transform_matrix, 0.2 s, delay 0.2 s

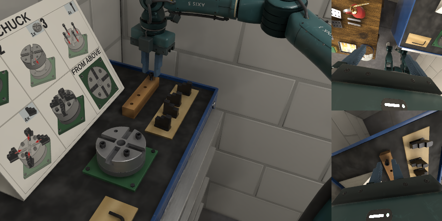R 561 -448 62, 1 0 -100, -99 11 -1, 27. L 435 259 286, 0 0 -100, 0 -100 0, 110. Base. Camera 245 276 552, 27 -73 -63, -92 -38 6
right matrix: -0.108 -0.994 0.006 0.561 -0.994 0.108 0.002 -0.448 -0.003 -0.006 -1.000 0.062; gripper: 0.027
left matrix: 1.000 0.000 0.001 0.435 0.000 -1.000 0.000 0.259 0.001 0.000 -1.000 0.286; gripper: 0.110
base: 0.000 0.000 0.000

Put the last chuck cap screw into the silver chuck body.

right matrix: -0.109 -0.994 0.006 0.560 -0.994 0.109 0.002 -0.448 -0.003 -0.006 -1.000 0.057
left matrix: 1.000 0.000 0.001 0.435 0.000 -1.000 0.000 0.259 0.001 0.000 -1.000 0.285
